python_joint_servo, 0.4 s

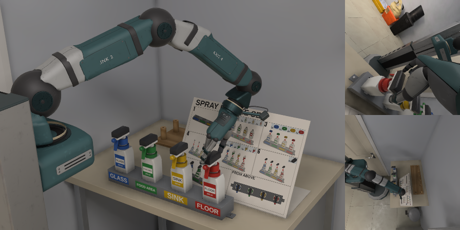R joints 25 64 67 91 153, 500 -205 195, 0 30 -95, -100 7 3, 51, tips 14 1 124, 14 92 125, 6 44 67. Torso joints 824. Base. Camera -676 -949 889, 74 56 -38, 59 -81 -4
arm.servo_j([0.439, 1.123, 1.168, 1.581, 2.670])
arm.gripper.move(0.051)
arm.move_thumb(0.014, 0.001, 0.124)
arm.move_index(0.014, 0.092, 0.125)
arm.move_middle(0.006, 0.044, 0.067)
torso.move(0.824)
base.move(0.000, 0.000, 0.000)

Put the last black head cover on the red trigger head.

arm.servo_j([0.441, 0.987, 1.270, 1.633, 2.667])
arm.gripper.move(0.062)
arm.move_thumb(0.015, -0.006, 0.124)
arm.move_index(0.015, 0.099, 0.125)
arm.move_middle(0.006, 0.043, 0.073)
